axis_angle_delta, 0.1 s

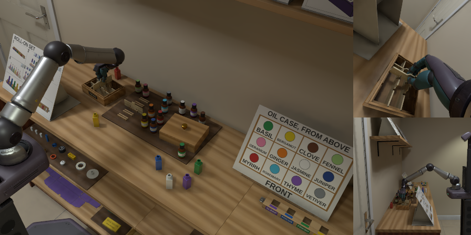R 682 165 87, 3 9 -100, 14 99 9, 0, tips 15 39 124, 24 53 125, 6 54 125, -10 42 56, -22 42 51. Base. Camera -330 -1042 1207, 60 43 -67, 59 -80 2

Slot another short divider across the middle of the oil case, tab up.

position: 0.0 -0.1 -0.5; thumb: 0.2 0.9 -0.4; index: -0.1 -0.6 -0.2; middle: 0.0 -0.5 -0.2; ring: 0.0 0.0 0.0; little: 0.1 -0.1 0.1
base: 0.0 0.0 0.0
